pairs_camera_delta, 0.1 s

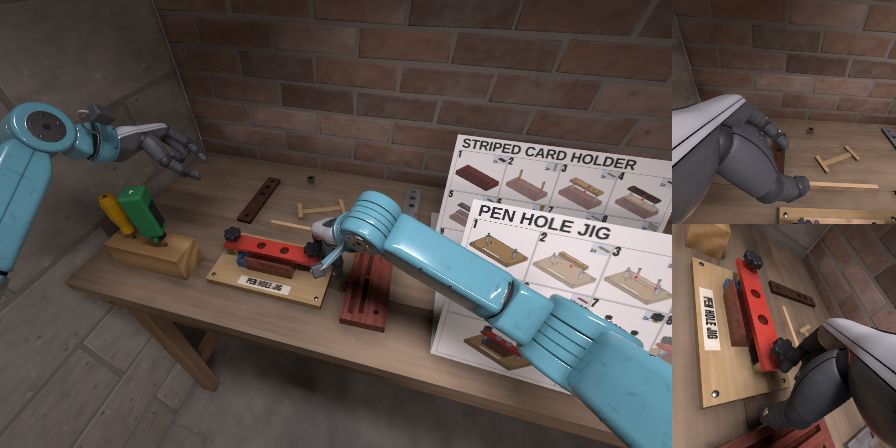R -16 77 609, 0 71 71, -49 -62 62, 29, tips 15 16 124, 14 76 125, 7 44 74. L -268 -115 583, 70 47 54, 8 70 -71, 25, tips 15 -19 124, 15 -75 125, 6 -43 74. Base. Head 0 45. Camera 1441, 0 -71 -70

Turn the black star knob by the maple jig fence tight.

R: position x=-28 y=+3 z=-2 rotation rx=-0.5 ry=-1.1 rz=-1.1 grip=-1 thumb thumb_x=+0 thumb_y=+1 thumb_z=+0 index index_x=+2 index_y=-2 index_z=-1 middle middle_x=+0 middle_y=+0 middle_z=+0 | L: position x=-1 y=+0 z=+0 grip=+1 thumb thumb_x=+0 thumb_y=+0 thumb_z=+0 index index_x=+0 index_y=+0 index_z=+1 middle middle_x=+0 middle_y=+0 middle_z=+0 | base forward=+0 left=+0 turn_left=+0.0
